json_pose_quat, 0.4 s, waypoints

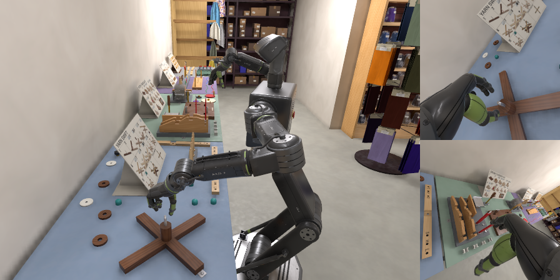R 439 -436 374, 0 0 -100, 90 -43 0, 96, tips 15 -12 123, 21 106 124, 4 106 125, -13 107 122, -28 104 102. L 283 532 159, 1 -2 -100, -99 16 -1, 41, tips 15 -18 124, 24 -75 126, 6 -75 126, -10 -41 66, -22 -40 59. Base. Camera -125 1184 772, 32 -85 -42, -94 -35 1
{"right": {"position": [0.439, -0.436, 0.374], "rotation": [0.001, 0.847, 0.532, 0.001], "gripper": 0.096, "thumb": [0.015, -0.012, 0.123], "index": [0.021, 0.106, 0.124], "middle": [0.004, 0.106, 0.125], "ring": [-0.013, 0.107, 0.122], "little": [-0.028, 0.104, 0.102]}, "left": {"position": [0.283, 0.532, 0.159], "rotation": [0.003, 0.649, -0.761, 0.010], "gripper": 0.041, "thumb": [0.015, -0.018, 0.124], "index": [0.024, -0.075, 0.126], "middle": [0.006, -0.075, 0.126], "ring": [-0.010, -0.041, 0.066], "little": [-0.022, -0.040, 0.059]}, "base": [0.000, 0.000, 0.000]}

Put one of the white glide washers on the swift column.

{"right": {"position": [0.440, -0.435, 0.374], "rotation": [0.000, 0.846, 0.534, 0.002]}, "left": {"position": [0.284, 0.532, 0.159], "rotation": [0.004, 0.649, -0.760, 0.014], "gripper": 0.049, "thumb": [0.015, -0.006, 0.126], "index": [0.021, -0.090, 0.128], "middle": [0.005, -0.057, 0.113], "ring": [-0.010, -0.041, 0.065]}}
